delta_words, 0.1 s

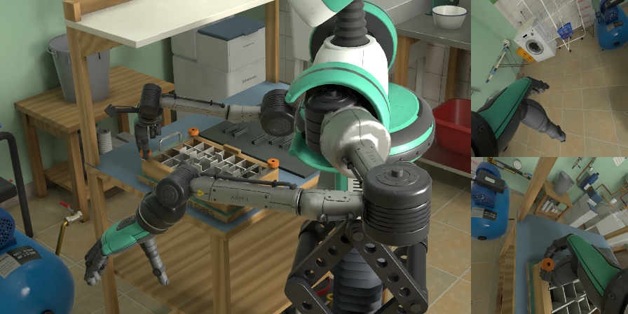R -279 936 1829, 0 100 0, -26 0 97, 27, tips 16 25 125, 24 67 125, 6 67 125, -9 40 58, -22 40 52. L -202 765 1030, 0 100 0, 98 0 -22, 96, tips 15 12 123, 21 -106 124, 4 -106 125, -13 -107 122, -28 -104 102. Base. Camera 1833, -1 47 88, 100 3 0

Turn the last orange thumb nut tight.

R right 1 away 1 ccw 31 open 5t499498500i500502500m500502500r499501499l500500500 L right 2 up 1 away 1 tipaway 0 B500500500
